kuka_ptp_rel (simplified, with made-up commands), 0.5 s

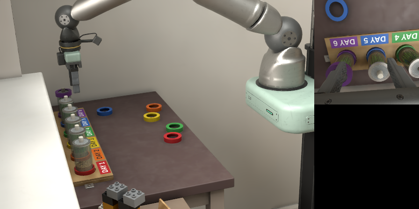R joints 9 54 -12 60 10 67 -20, 691 -176 138, 1 0 -100, 0 100 0, 69. Torso joints 480. Camera 842 1423 659, -24 -90 -36, -96 28 -5

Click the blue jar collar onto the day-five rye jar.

PTP_REL {A1 4.16, A2 -5.40, A3 -1.17, A4 19.11, A5 1.72, A6 -13.28, A7 -8.97}
